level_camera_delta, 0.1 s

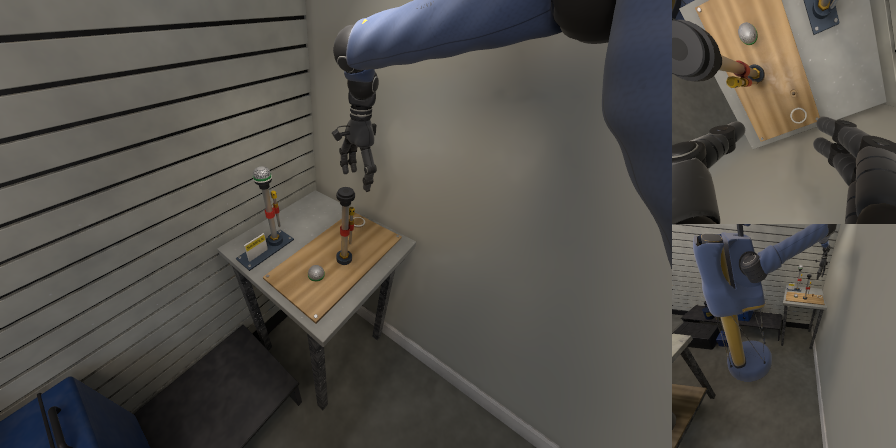R 66 435 747, 0 100 -1, -40 1 92, 93, tips 0 -63 177, 15 52 178, -15 52 178. Base. Head 11 40. Camera 1463, 0 65 76, 100 0 0

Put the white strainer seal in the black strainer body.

R511543536502495500481t500509499i500488490m500488490 B500500500
